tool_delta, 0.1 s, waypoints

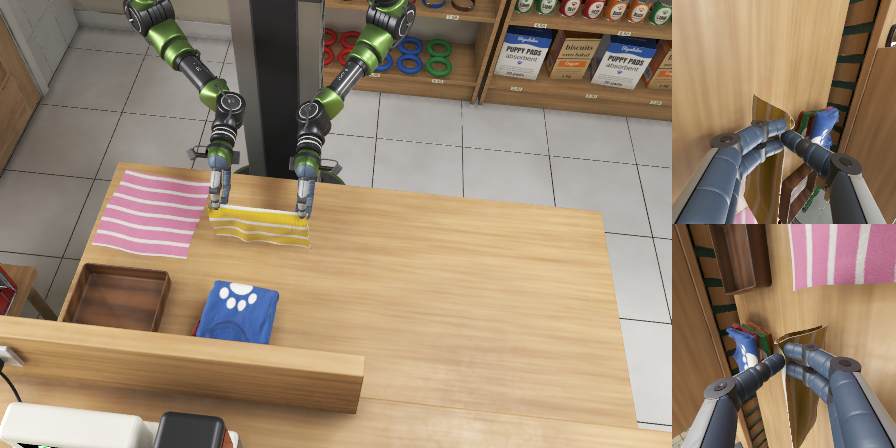R -246 1227 875, -8 69 -72, 8 72 69, 0, tips 0 -7 142, 12 8 144, -12 8 145. L -37 1227 853, -8 69 -72, -8 -72 -69, 0, tips 0 5 142, 12 -6 145, -12 -7 144. Base. Camera 1356, 3 83 56, 100 -4 0

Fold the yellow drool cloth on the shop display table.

R500500500t500514493i500489495m500488495 L500500500t500487493i500511495m500511495 B500500500
